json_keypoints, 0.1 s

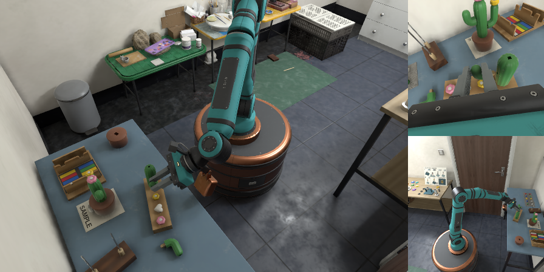R 816 102 112, 67 -55 -51, -61 -79 4, 22. Base. Camera 1120 507 836, -56 -40 -72, -58 81 0
{"arm": {"points": [735.7, 167.0, 172.8, 828.7, 118.0, 111.3, 803.2, 85.0, 113.1]}, "base": [0.0, 0.0, 0.000]}

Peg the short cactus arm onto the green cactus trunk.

{"arm": {"points": [733.6, 164.2, 174.0, 819.2, 105.7, 112.7, 806.6, 89.7, 113.9]}, "base": [-0.1, 0.0, 0.000]}
